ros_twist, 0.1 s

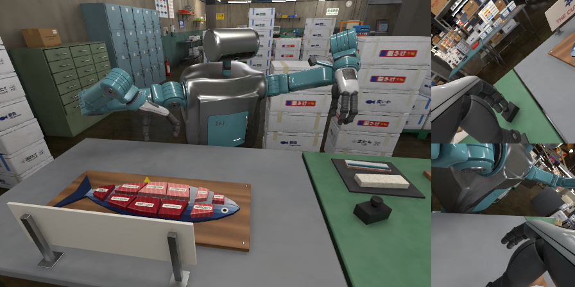R 337 -316 152, 0 1 -100, -14 99 1, 84, tips 15 -2 124, 21 96 126, 4 96 126. L 575 202 242, 1 0 -100, -94 34 -1, 45, tips 15 -16 124, 21 -77 126, 4 -77 126. Base. Camera 1062 -334 492, -84 25 -48, 30 95 -2

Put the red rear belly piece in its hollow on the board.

finished: true
